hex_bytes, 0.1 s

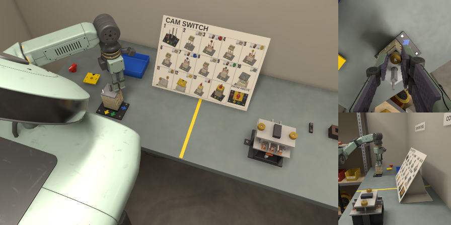R -180 756 695, 0 100 0, 50 1 -87, 21. Base. Camera 885, 2 80 59, 100 -2 0

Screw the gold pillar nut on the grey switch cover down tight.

7FF8027F48027FC524D23800800800
